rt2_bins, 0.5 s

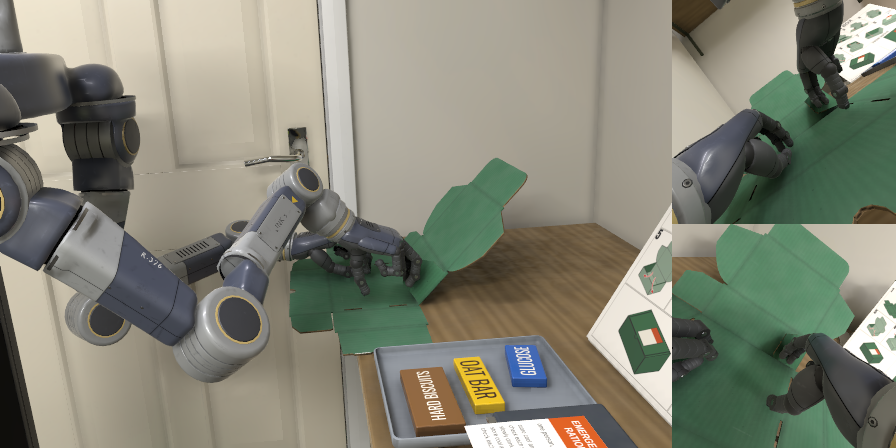R 541 130 853, 15 14 -98, 99 5 16, 60, tips 15 9 125, 24 84 125, 6 84 125, -10 40 66, -21 39 60. L 506 247 834, 72 -15 -68, -66 15 -73, 0, tips 16 -44 120, 24 -60 126, 6 -59 125, -10 -40 66, -21 -39 60. Base. Camera 423 -884 1247, 4 96 -27, 100 -6 -6

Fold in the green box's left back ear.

0 121 89 145 106 127 122 96 128 128 128 127 128 128 128 128 128 128 128 128 128 128 128 128 128 128 128 128 128 135 128 128 128 128 128 128 128 128 128 128 128 128 128 128 128 128 128 128
